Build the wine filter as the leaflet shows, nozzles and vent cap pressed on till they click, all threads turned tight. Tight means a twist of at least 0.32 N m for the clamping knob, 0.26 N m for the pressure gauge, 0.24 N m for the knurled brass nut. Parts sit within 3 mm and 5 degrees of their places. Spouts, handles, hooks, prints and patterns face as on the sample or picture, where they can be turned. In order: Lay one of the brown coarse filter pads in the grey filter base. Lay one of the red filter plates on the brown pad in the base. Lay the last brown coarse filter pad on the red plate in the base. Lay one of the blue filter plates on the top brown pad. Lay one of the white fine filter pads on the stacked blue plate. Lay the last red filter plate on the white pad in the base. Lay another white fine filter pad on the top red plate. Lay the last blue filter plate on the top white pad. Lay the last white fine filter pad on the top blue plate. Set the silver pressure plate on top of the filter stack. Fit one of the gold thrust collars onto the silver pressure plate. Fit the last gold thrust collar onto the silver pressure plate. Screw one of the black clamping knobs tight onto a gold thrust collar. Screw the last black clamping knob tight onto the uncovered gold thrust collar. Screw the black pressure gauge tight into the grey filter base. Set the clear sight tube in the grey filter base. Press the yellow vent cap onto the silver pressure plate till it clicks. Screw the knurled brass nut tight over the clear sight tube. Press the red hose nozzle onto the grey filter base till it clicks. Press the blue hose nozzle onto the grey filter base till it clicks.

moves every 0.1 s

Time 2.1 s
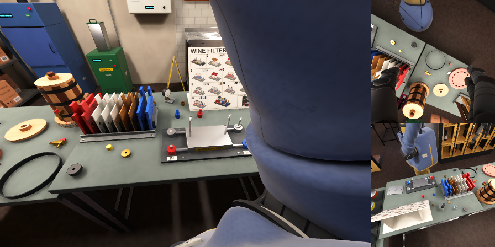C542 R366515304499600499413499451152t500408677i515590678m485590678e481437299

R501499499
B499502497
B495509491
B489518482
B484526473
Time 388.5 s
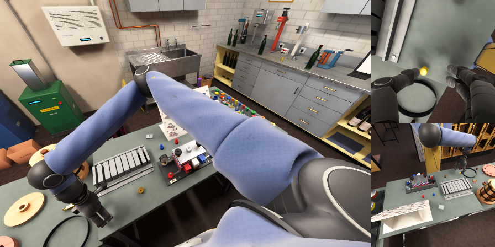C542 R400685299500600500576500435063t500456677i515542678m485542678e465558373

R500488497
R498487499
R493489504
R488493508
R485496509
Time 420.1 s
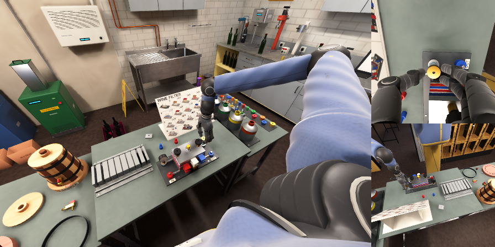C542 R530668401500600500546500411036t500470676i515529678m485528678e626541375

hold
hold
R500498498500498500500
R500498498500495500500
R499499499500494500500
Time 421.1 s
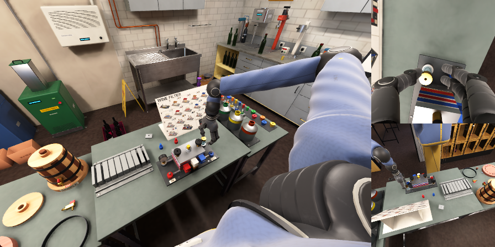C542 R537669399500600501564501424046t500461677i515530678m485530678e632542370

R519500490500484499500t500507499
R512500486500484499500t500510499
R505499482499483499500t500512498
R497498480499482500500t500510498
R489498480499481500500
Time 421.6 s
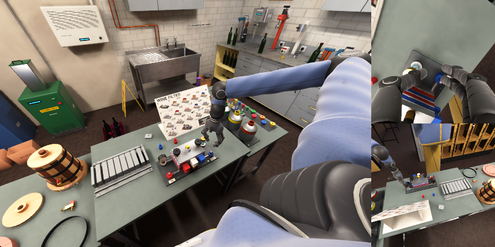C542 R541669393500600500584501445032t500475675i515530678m485530678e637544365

R486499489500482499500e491495508
R485501497500483499500t500496501
R486500504500484500500t500494502
R487499510500486501500t500492502
R489499515500490500500t500491502
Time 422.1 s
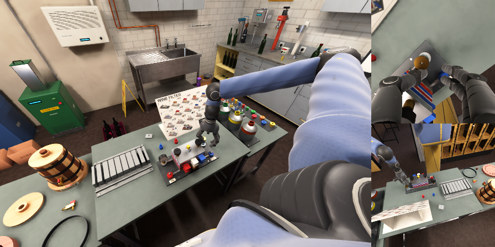C542 R534670394500600500596500473034t500473676i515530678m485530678e631542371

R493498519500494500500t500490502
R499499522t500495501
R506499519
R511498514t500503500
R515498508t500505499e509500493
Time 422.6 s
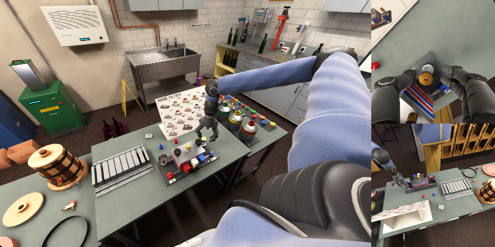C542 R536670403500600500597500477046t500461678i515530678m485530678e629542372

R517498502t500506499
R517498496t500508499
R515498489t500510498
R512499482t500512498
R506499475t500513497
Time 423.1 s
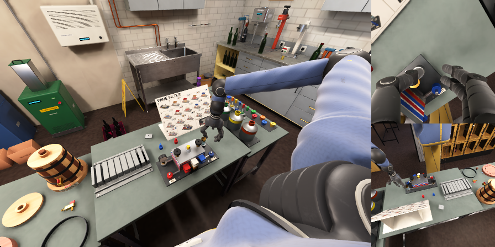C543 R544670400500600500597500474036t500471676i515530678m485530678e636542366

R498498472
R491498479
R487499486t500497501
R485500492t500496501
R484500498t500494502
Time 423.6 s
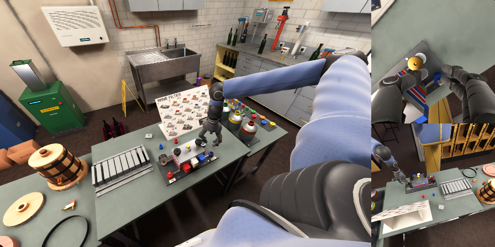C542 R538670393500600500597500476031t500477674i515530678m485530678e635543369

R484499504t500492503e487495510
R486499510t500490503e486494510
R491498516t500489503
R496499517t500492502
R500500510t500498500
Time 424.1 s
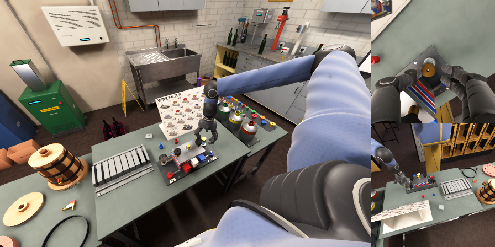C542 R533671399500600500597500477044t500463678i515530678m485530678e628541373

Rt500501499
Rt500503499
Rt500505499
R501498502t500507499
R504498509t500508498
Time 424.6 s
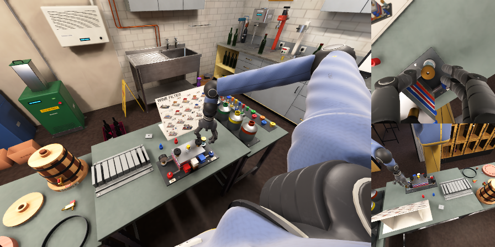C542 R534670400500600500597500476045t500463678i515530678m485530678e628541373

R508498513t500508498
R513498511t500509498
R516498505t500510498
R518499498t500510498
R517499491t500511498
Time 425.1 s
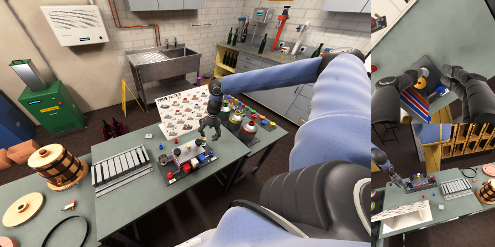C542 R541670404500600500597500475040t500467677i515530678m485530678e633542369

R513499484t500510498
R507498481t500505499
R501498479t500501500
R495499482t500497501e502498499
R490500484t500495501
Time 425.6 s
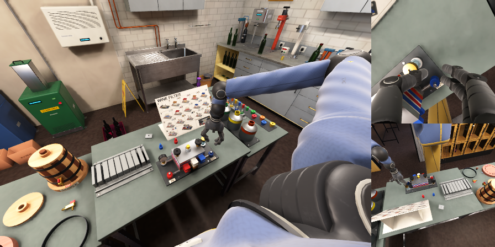C542 R542670396500600500597500476031t500477675i515530678m485530678e637543366

R486499488t500493501
R484499493t500491502
R483499500t500490502
R484499506t500489503
R487499512t500489502
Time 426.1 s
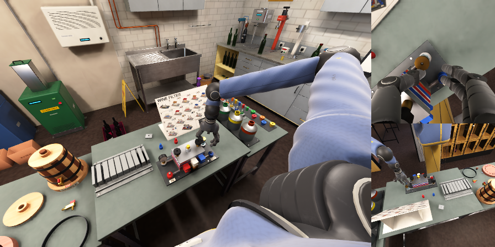C542 R534671394500600500597500477039t500468676i515530678m485530678e631542372

R493498518t500492502
R498498516
Rt500501500
R501498500t500503500
Rt500505499
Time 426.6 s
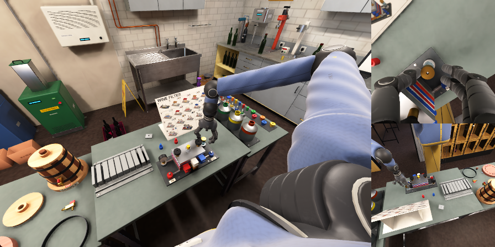C542 R533670399500600500597500476046t500461678i515530678m485530678e628541373

Rt500506499
R501498502t500507499
R503498508t500508498
R507498510t500509498
R510499509t500510498
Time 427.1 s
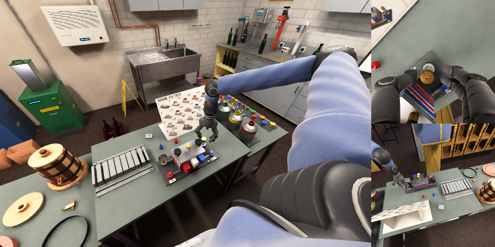C542 R535670403500600500597500476044t500463677i515530678m485530678e629541373

R513499506t500510498e508500494
R515499501t500511498
R514499495
R513499490t500510498
R509498489t500508498
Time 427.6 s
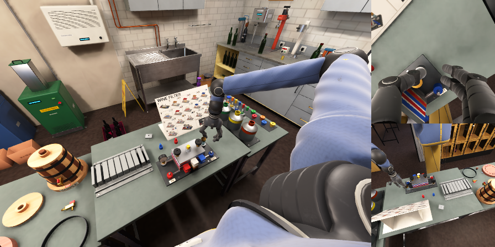C542 R542670403500600500597500475034t500473676i515530678m485530678e634542368

R503498493t500503499
Rt500499500
Rt500497501
Rt500495501
R500499500t500493501
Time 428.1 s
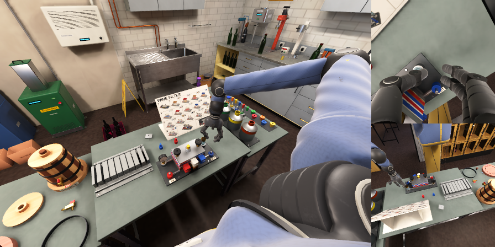C542 R543670402500600500597500476032t500476675i515530678m485530678e635542368

R503499503t500491502
R499499507t500491502
R487499510
R477498508t500499500
R474498500t500501500
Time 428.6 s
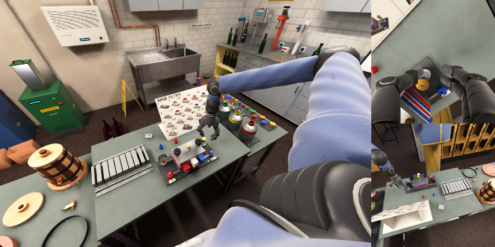C542 R537670406500600500597500476041t500467677i515530678m485530678e630541371

R477498491e482495512
R482497482
R488497482t500501500i500498500m500499500
R495498489500499500500t500508498i500493498m500494499
R499499496500490500500t500502500i500499500m500499500
